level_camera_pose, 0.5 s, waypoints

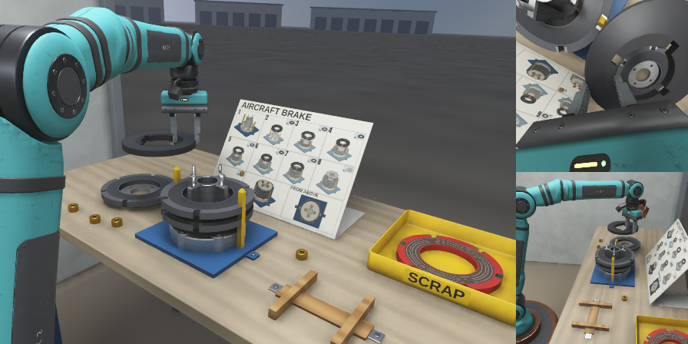R -174 285 984, 1 100 0, -99 1 -15, 44. Camera 482, 1 35 94, 100 -4 0
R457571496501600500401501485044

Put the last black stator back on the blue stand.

R492571461500600500401500486034
